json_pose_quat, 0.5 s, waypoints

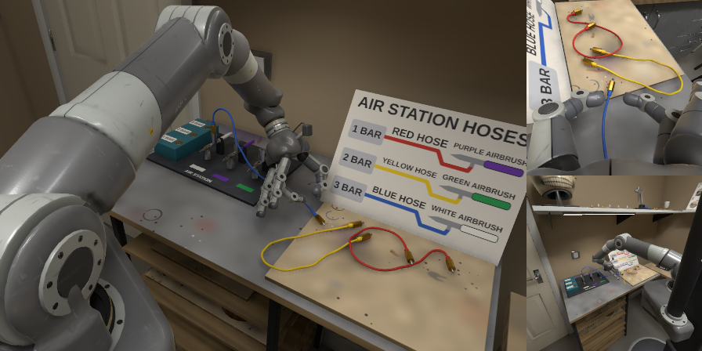R 628 194 963, -5 -78 -63, -100 1 7, 27, tips 0 -27 158, 30 124 157, 0 24 160, -30 124 157. Camera 82 -305 1498, 52 65 -55, 79 -61 3
{"arm": {"position": [0.628, 0.194, 0.963], "rotation": [0.328, 0.643, -0.632, 0.281], "gripper": 0.027, "thumb": [0.000, -0.027, 0.158], "index": [0.030, 0.124, 0.157], "middle": [0.000, 0.024, 0.160], "ring": [-0.030, 0.124, 0.157]}}

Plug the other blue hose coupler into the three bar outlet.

{"arm": {"position": [0.629, 0.161, 0.919], "rotation": [0.351, 0.588, -0.684, 0.253], "index": [0.030, 0.124, 0.158], "middle": [0.000, 0.025, 0.160]}}
